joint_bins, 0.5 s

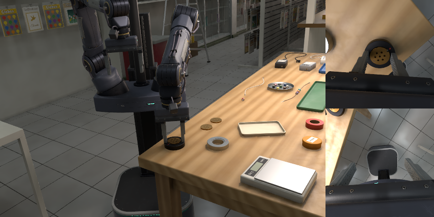R joints -43 34 -10 78 -11 80 37, 445 9 236, 0 0 -100, 0 -100 0, 110. L joints -6 56 -3 64 -20 63 14, 611 174 28, 0 0 -100, 0 -100 0, 49. Torso joints 513. Camera 1509 205 495, -93 -6 -37, -3 100 -9

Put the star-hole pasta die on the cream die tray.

128 128 128 128 128 128 128 255 126 123 128 126 128 135 128 88 128
